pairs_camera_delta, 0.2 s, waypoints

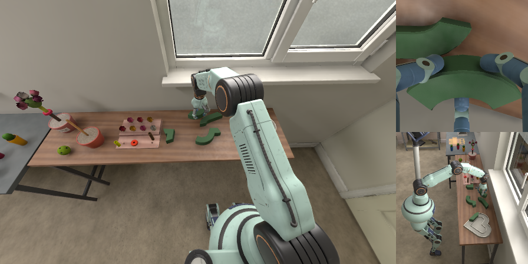R 8 -118 866, 0 54 84, -100 -7 4, 46, tips 0 -31 146, 27 15 146, -27 15 146. Base. Camera 763, 0 -53 -85

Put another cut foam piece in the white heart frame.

position x=+10 y=-1 z=-1 rotation rx=+0.0 ry=+3.2 rz=+5.1 grip=-3 thumb thumb_x=+0 thumb_y=+2 thumb_z=+0 index index_x=-1 index_y=-1 index_z=+0 middle middle_x=+2 middle_y=-1 middle_z=+0 | base forward=+0 left=+0 turn_left=+0.0
